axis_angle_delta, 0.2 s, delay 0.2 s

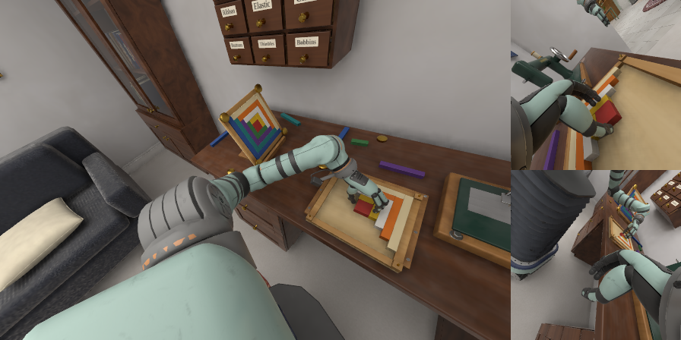R 399 -305 76, 0 0 -100, 0 100 0, 26, tips 13 20 104, 20 59 105, 6 59 105. L 484 179 33, 8 -22 -97, -33 91 -23, 46, tips 12 -10 105, 20 -68 105, 6 -68 105. Base. Head 60 41. Camera 167 72 522, 21 65 -73, 84 -50 -21

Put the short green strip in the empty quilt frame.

right position: 0.0 0.0 0.0; rotation: -0.94 0.01 -0.33 0.1; gripper: 2.6; thumb: 0.0 0.0 0.0; index: 0.0 -0.1 0.0; middle: 0.0 -0.1 0.0
left position: 0.3 0.3 1.5; rotation: 0.04 0.05 1.00 1.5; gripper: 4.6; thumb: 0.0 0.1 0.0; index: 0.0 0.0 0.0; middle: 0.0 0.0 0.0
base: 0.0 0.0 0.0
